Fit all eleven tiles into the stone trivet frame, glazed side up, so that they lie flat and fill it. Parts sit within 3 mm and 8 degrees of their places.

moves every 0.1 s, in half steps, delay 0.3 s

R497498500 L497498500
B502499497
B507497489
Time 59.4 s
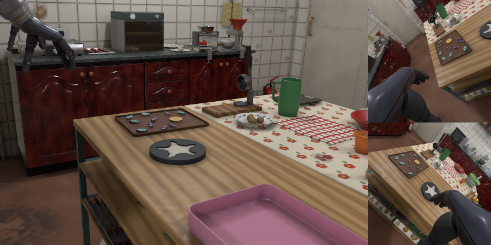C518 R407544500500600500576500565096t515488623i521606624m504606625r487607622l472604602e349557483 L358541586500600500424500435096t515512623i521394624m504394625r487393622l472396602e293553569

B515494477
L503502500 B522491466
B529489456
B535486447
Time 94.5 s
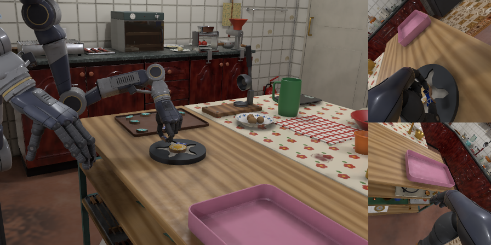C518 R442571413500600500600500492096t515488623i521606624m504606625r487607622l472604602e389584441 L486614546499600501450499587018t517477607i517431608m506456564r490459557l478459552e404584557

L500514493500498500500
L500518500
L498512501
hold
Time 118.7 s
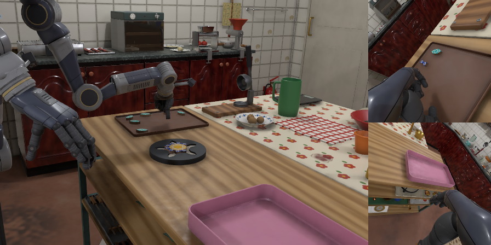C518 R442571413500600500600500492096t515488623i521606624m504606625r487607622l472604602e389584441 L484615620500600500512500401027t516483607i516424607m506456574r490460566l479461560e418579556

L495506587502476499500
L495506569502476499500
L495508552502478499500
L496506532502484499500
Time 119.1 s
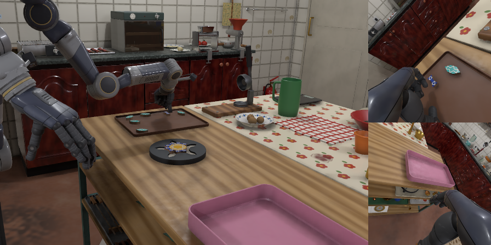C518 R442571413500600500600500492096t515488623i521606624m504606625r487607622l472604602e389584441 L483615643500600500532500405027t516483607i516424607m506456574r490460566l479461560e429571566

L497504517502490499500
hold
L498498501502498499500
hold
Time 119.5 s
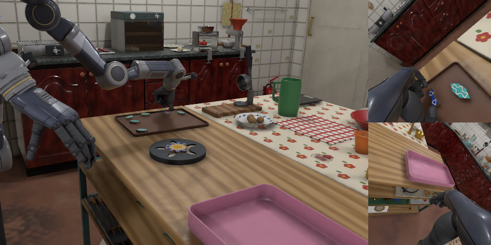C518 R442571413500600500600500492096t515488623i521606624m504606625r487607622l472604602e389584441 L483617654500600500545500411027t516483607i516424607m506456574r490460566l479461560e435563576

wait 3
L498500497
hold
hold
L499498498
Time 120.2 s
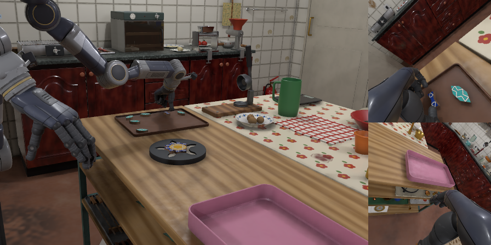C518 R442571413500600500600500492096t515488623i521606624m504606625r487607622l472604602e389584441 L483617654500600500546500411027t516483607i516424607m506456574r490460566l479461559e436563577

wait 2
L497508500
L496518498
L496520498
L497518500t501495500i500504500
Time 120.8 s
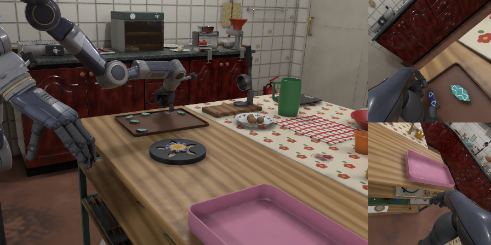C518 R442571413500600500600500492096t515488623i521606624m504606625r487607622l472604602e389584441 L483618654500600500546500411027t516483607i516424607m506456574r490460566l479461559e435563577

L497514500i500505500
L497506500i500505500
Lt501497499i501505500
Li500505500
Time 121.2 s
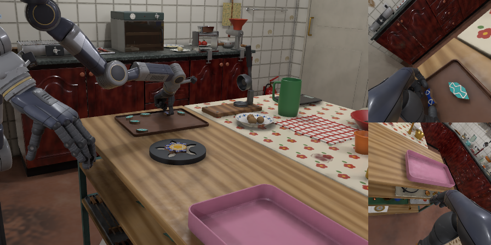C518 R442571413500600500600500492096t515488623i521606624m504606625r487607622l472604602e389584441 L482622654500600500546500411026t516482607i516425607m506456574r490460566l479461559e435563577

Lt499502500i500501500
Lt499500500i500502499m500500498r500500498l500499498
L499500498t499498499m500500497r500500497l501500497
Lt501495499i501504499m500500497l501499497
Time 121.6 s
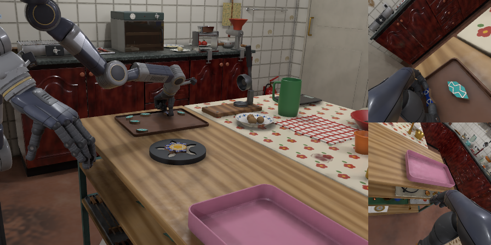C518 R442571413500600500600500492096t515488623i521606624m504606625r487607622l472604602e389584441 L482623654500600501546500411019t517478606i517431608m506456574r490460566l479461560e435563577

Lm500500497r500500497l501499497
Li501505499m500500497r500500497
Lt500497499m500500497l500500498
Lm500500497r500500497l500500498
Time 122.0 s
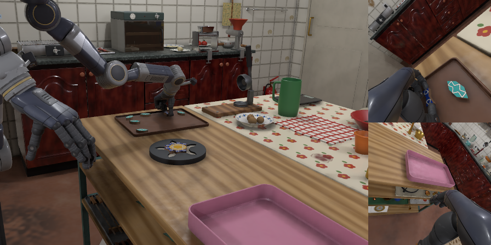C518 R442571413500600500600500492096t515488623i521606624m504606625r487607622l472604602e389584441 L482623654500600500546500411019t517478606i517431607m506456571r490460563l479460557e435563578

L497496500m500500497l500500498
L497484500
L499470496m500499498r500499499l500499499
L503464483500504500500
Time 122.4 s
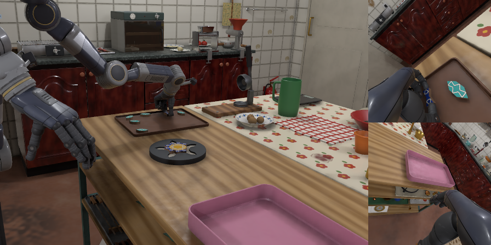C518 R442571413500600500600500492096t515488623i521606624m504606625r487607622l472604602e389584441 L482623654500600501546500411018t517477607i517431608m506456567r490460560l479460554e435563577

L506468467498508501500
L510472444501510502500m500500499r500499499
L516476425500510500500
L519486408500512500500
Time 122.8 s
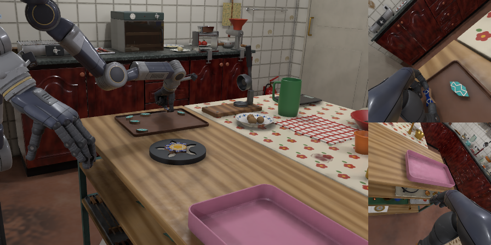C518 R442571413500600500600500492096t515488623i521606624m504606625r487607622l472604602e389584441 L483617651500600500544500410019t517477607i517431608m506455565r490459558l478459553e435564575

L520496400500512500500
L521500397498512501500
L521498397498512501500
L522498396500512500500
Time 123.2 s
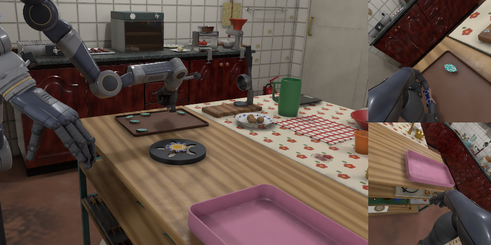C518 R442571413500600500600500492096t515488623i521606624m504606625r487607622l472604602e389584441 L487613633500600501536501407019t517477607i517431608m506455564r490458558l478459552e432569565

L523500398500512500500
L522500399498512501500
L522498399498512501500
L521498397497512500500
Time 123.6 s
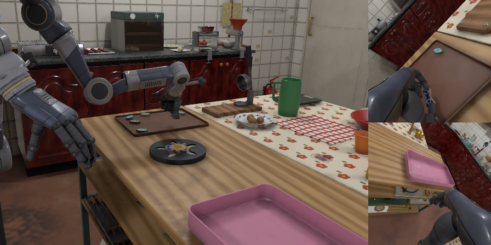C518 R442571413500600500600500492096t515488623i521606624m504606625r487607622l472604602e389584441 L492613610500600501528501404019t517477607i517431608m506455564r490458558l478459552e427573555

L521500397497512500500
L522500399500512500500e505490462
L522498399500512500500
L523498398498512501500
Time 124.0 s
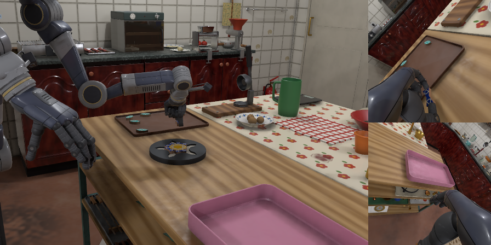C518 R442571413500600500600500492096t515488623i521606624m504606625r487607622l472604602e389584441 L497613587500600500519500402019t517477607i517431608m506455564r490458558l478459552e425574548

L522500399498512501500
L519500408499512498500
L517500420499512498500
L513504435498510501500
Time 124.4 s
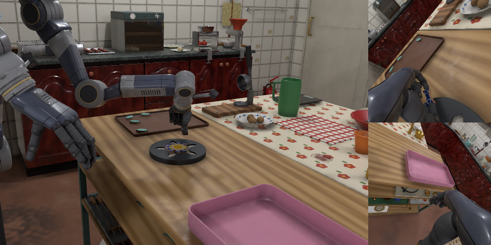C518 R442571413500600500600500492096t515488623i521606624m504606625r487607622l472604602e389584441 L502613564499600501509501400019t517477607i517431608m506455564r490458558l478459552e426572540

L510508451498510501500
L505508469499508498500
L503506483499506498500
L501514494
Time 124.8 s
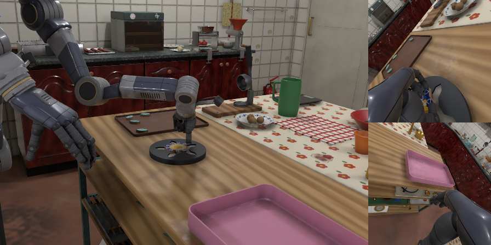C518 R442571412500600500600500492096t515488623i521606624m504606625r487607622l472604602e389584441 L506614548499600500501500400019t517477607i517431608m506455564r490458558l478459552e429568534

L500518500
L497512502
L497504502
hold
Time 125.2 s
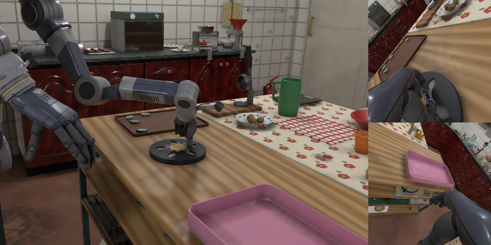C518 R442571413500600500600500492096t515488623i521606624m504606625r487607622l472604602e389584441 L507617544500600500497500400019t517477607i517431608m506455564r490458558l478459552e429567533

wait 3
L500498503
L498498504
hold
hold
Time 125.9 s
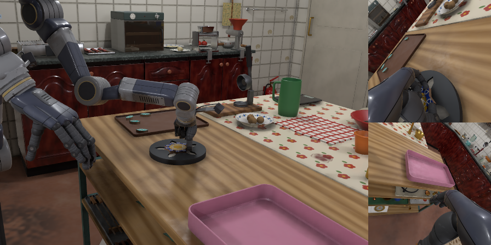C518 R442571413500600500600500492096t515488623i521606624m504606625r487607622l472604602e389584441 L507618544500600500497500400019t517477607i517431608m506455564r490458558l478459552e429567533

hold
L493502500500498500500
L488504501
L491506501500498500500
L496510501
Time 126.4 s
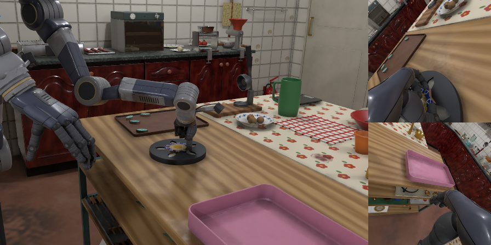C518 R442571413500600500600500492096t515488623i521606624m504606625r487607622l472604602e389584441 L507618544500600500498500400019t517477607i517431608m506455564r490458558l478459552e429568533

L498510501
L500506503
hold
L498500501
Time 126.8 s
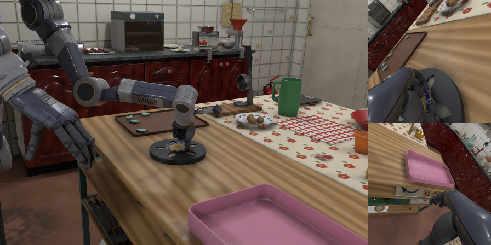C518 R442571413500600500600500492096t515488623i521606624m504606625r487607622l472604602e389584441 L505620544500600500499500400019t517477607i517431608m506455564r490458558l478459552e428568533

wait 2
Lt500499499i500504498r500499500
Lt500499500i500502500r500499500
Lt500501500i500499500r500501500
L498498501t500502500i500498500r500501500
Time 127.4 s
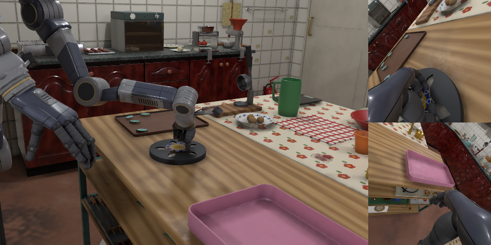C518 R442571413500600500600500492096t515488623i521606624m504606625r487607622l472604602e389584441 L506621544500600500499500400019t517477607i517431608m506455564r490458558l478459552e428568533

Lt500504501i500497500
Lt500503500i500497500
Li500497500m500500501r500500501l500500501
Lt500500499m500501505r500500503l501502503
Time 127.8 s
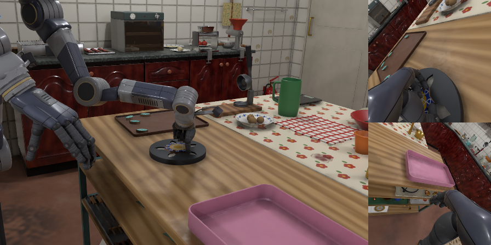C518 R442571413500600500600500492096t515488623i521606624m504606625r487607622l472604602e389584441 L506621544500600500499500400021t517478607i517429608m506455564r490459558l478459552e428568533

Lm500500506r500500504
Lm500500506l500501502
Lm500500505r500500502l500500502
Lm500501504r500500502l500500502
hold
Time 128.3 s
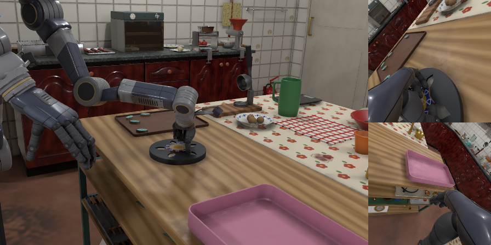C518 R442571413500600500600500492096t515488623i521606624m504606625r487607622l472604602e389584441 L506621544500600500499500400025t517481607i517426608m506456568r490459560l479461555e428568533

L498496501t500497500i500505500r500501504l500500503
L498484501t500496500
L497470502t500496500
L492470516
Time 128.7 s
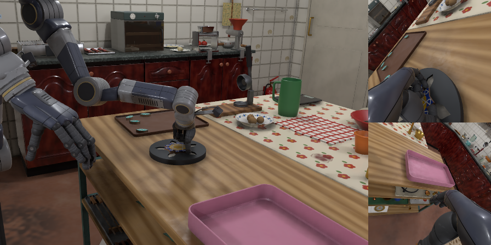C518 R442571413500600500600500492096t515488623i521606624m504606625r487607622l472604602e389584441 L506621544500600500499500400024t517481606i517426608m506457574r490459563l479461557e428568533

L483480532500498500500t499500500i500502499r500500499
L473490556500496500500t500498499i501504498m500500497r500500497l501500498
L466496573500496500500t500501500i500500499m500499500r499500500l501500500
L458500586500496500500t501500500i500498500m500500501r500500501
